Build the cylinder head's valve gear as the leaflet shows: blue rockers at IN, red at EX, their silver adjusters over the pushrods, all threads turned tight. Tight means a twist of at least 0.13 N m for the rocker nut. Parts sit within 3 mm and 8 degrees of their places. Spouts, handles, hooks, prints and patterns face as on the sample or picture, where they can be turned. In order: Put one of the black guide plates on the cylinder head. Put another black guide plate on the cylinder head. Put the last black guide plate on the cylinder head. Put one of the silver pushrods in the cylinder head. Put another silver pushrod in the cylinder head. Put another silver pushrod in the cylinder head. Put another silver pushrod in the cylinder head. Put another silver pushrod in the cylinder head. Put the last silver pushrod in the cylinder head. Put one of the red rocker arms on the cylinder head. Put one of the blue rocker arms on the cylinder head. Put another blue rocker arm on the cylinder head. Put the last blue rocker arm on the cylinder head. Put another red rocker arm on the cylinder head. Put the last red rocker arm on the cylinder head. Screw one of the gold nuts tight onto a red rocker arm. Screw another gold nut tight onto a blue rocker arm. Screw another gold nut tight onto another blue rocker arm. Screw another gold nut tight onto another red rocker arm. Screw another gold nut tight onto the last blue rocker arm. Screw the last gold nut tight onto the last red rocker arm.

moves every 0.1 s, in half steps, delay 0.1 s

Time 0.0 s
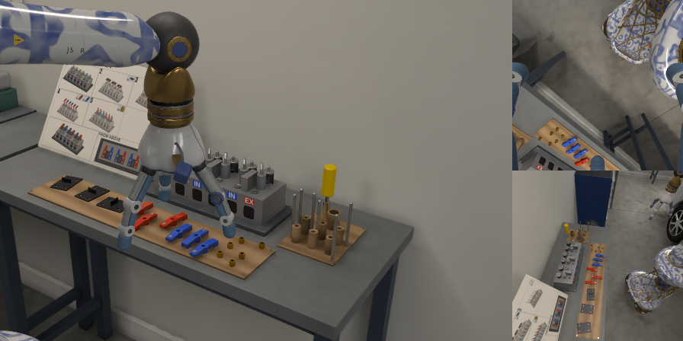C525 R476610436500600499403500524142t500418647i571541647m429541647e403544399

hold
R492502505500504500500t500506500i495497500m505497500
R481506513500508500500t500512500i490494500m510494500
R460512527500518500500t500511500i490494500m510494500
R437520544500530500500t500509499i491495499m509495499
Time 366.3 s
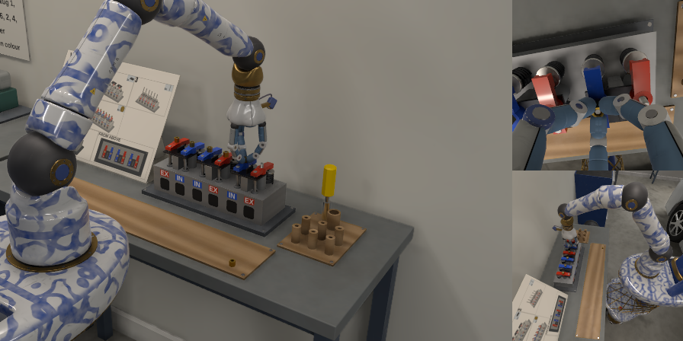C525 R499650582500600499529499404005t500490646i510505645m491506645e447550533

R500498500500510500500
R500498500500510500500
R500496500500510500500
R500496500500510500500
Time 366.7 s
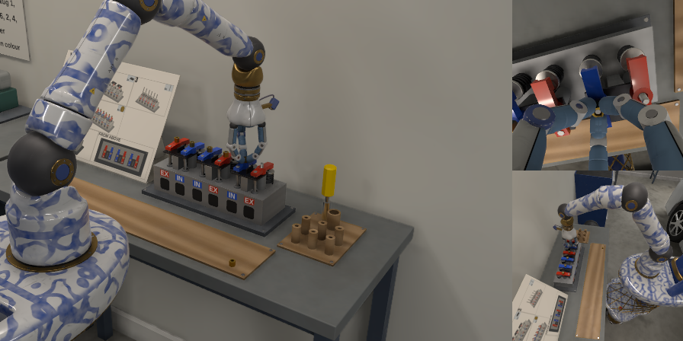C525 R499650582500600499522499402005t500490646i510505645m491506645e446550533

R500498500500510498500
R500498500500510498500
R500498500500510500500
R502498500500510500500
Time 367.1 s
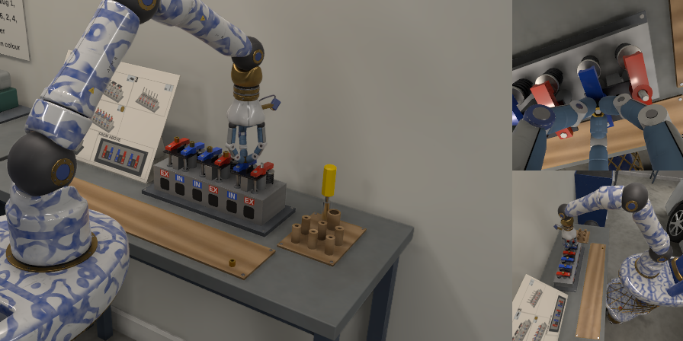C525 R499650582500600499514499401005t500490645i510505645m491506645e446550533

R500496500500508500500
R500496500500508500500
R500498500500508500500
R500498500500508500500
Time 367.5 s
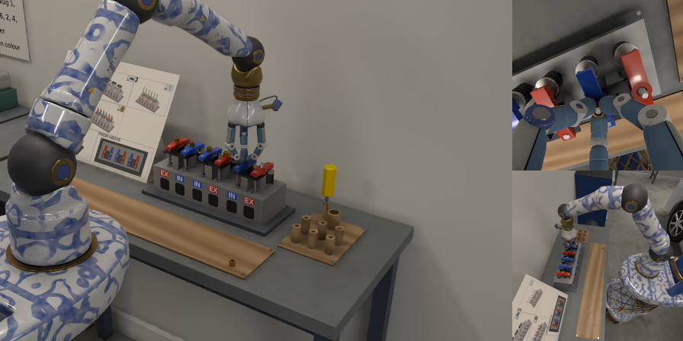C525 R499650582500600499508499400005t500490645i510505645m491507645e445550534

R500498500500508500500
R500498500500508500500i464483468m531476468
R500496500500508500500
R502498500500508500500
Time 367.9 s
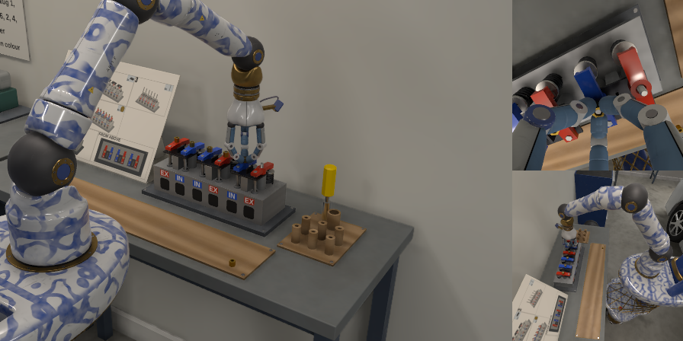C525 R499650582500600499502499400005t500490645i510504645m492507645e445550534

R502498500500506500500
R500496500500504500500
hold
hold
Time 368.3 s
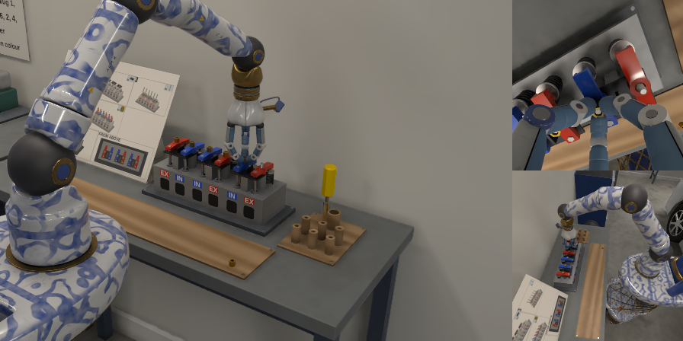C525 R499650582500600499499499400005t500490645i510505645m491507645e445550534

hold
Rt501528480i463484468m531475468
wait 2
R500496500500506500500
R500496500500512500500
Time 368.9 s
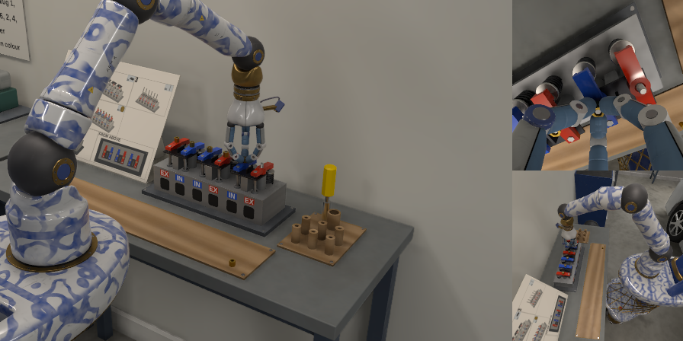C525 R499650582500600499498499400005t500490645i510505645m491506645e445550534

R500496500500512500500
R500496500500512500500
R500496500500512500500
R500496500500510500500
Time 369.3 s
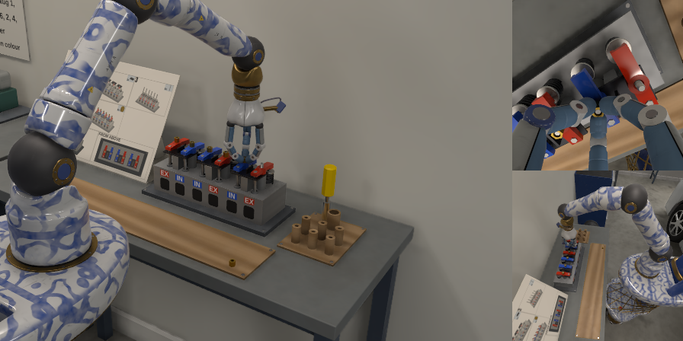C525 R499650582500600499489499401005t500490645i510505645m491506645e445550535

R500496500500510500500
R500496500500512500500
R500496500500512500500
R500496500500510500500
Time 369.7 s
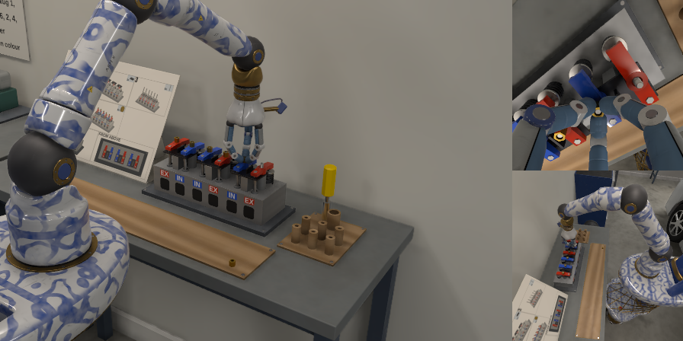C525 R499650582500600499481499402005t500490645i510505645m491506645e444550535

R500496500500510500500
R500496500500510500500
R500496500500508500500
R500496500500508500500
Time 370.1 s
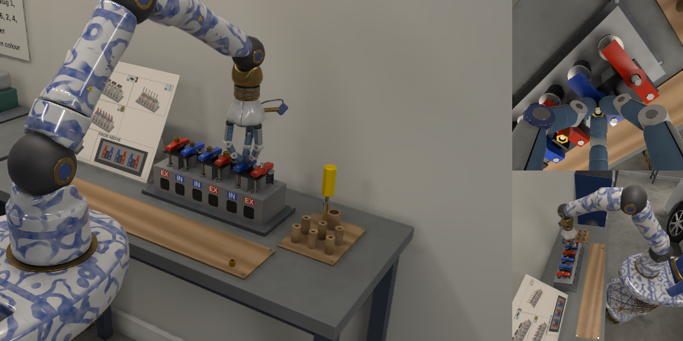C525 R499650582500600499475499403005t500490646i510505645m491506645e444550535

R500496500500510500500
R500496500500510500500
R500496500500508500500t501529479i463485468m530474467
R500496500500508500500
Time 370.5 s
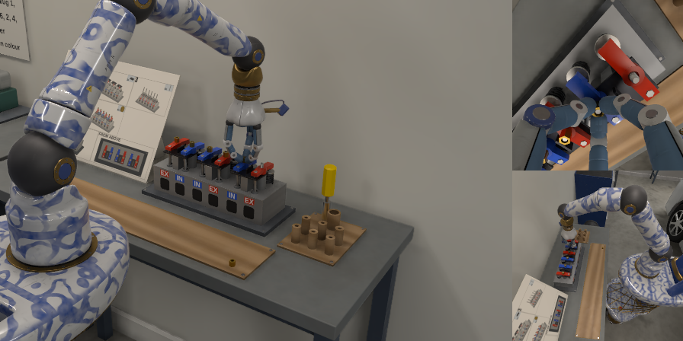C525 R499650582500600499469499405005t500490646i510505645m491506645e444550536

R500496500500508500500
R500496500500506500500
R500496500500504500500
hold
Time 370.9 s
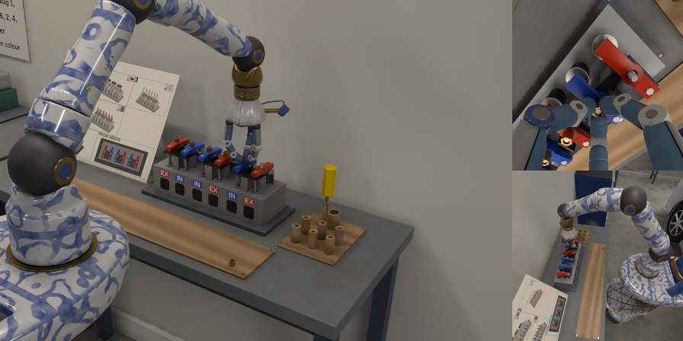C525 R499650582500600499465499406005t500490645i510505646m491506645e443550536

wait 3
Rt501528480i462486468
Rt501528480
Rt501529480
Rt501529480m530473468
Rt501529480
Rt501522486i471486478m526481477
Rt500508496i488496494m509491494
Rt500499500i500501500m499500500
Rt500499500i500501500m499500500
Rt500499499i501501499m498500499
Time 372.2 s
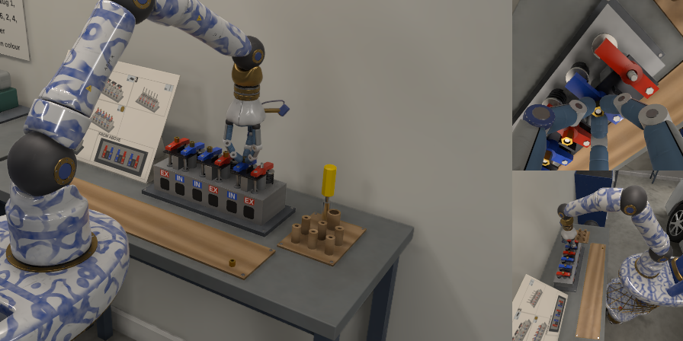C525 R499649582500600499465499406009t500488646i512505647m490508646e443550536

Rt500498499i501501499m498500499
Rt500494500i504503500m495502500
Rt500492500i505504500m493503500
Rt500494501m494502501
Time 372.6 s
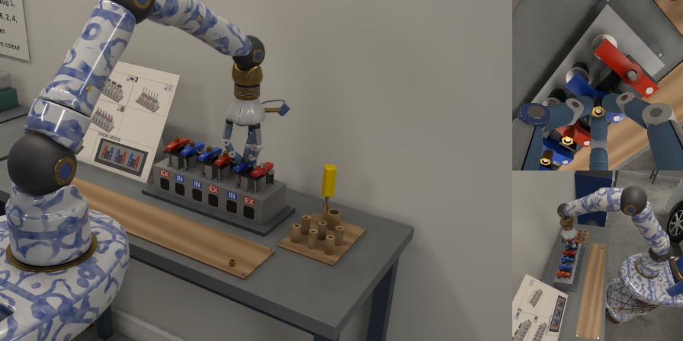C525 R499649582500600499464499407016t500484646i515507646m487509646e443550536

hold
hold
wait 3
R500502498
hold
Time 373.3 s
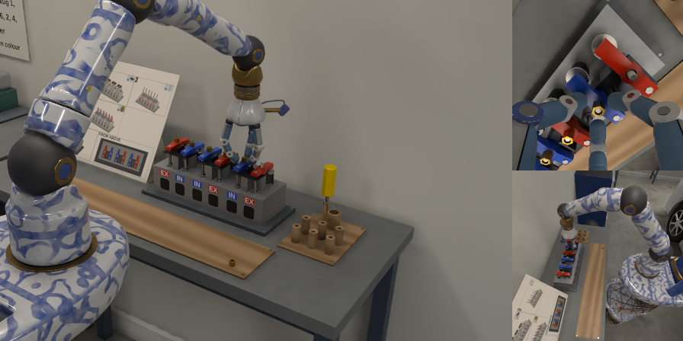C525 R499649582500600499464499407025t500479646i518510646m482511646e443550536

hold
hold
R500484500t500504500i497499500m503498500
R500470496500496500500
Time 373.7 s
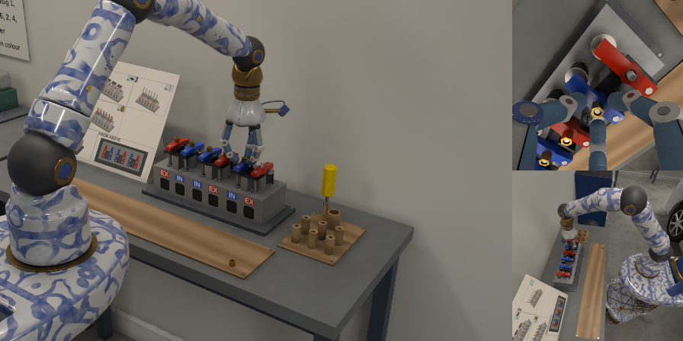C525 R499648582500600499464499407024t500480647i518510646m482510646e443550535

R498474478500474500500t500501500i499500500m501499500
R497488456500448500500t500507497i491495496m509494496
R497506434500420500500t500501500i499499500m501499500
R494522417500400500500t500505499i495497498m506497498
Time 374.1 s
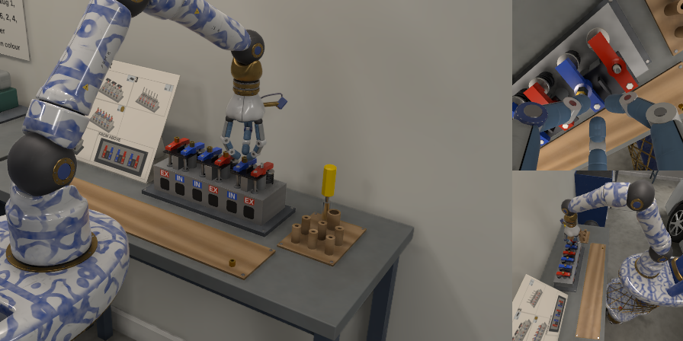C525 R499646573500600499502499400011t500486645i512507644m488506645e443545528

R492530409500390500500t500510496i489494494m511494494
R493536407500386500500t500498501i502501502m498502502
R495540407498386500500e520484445
R495542407498386500500
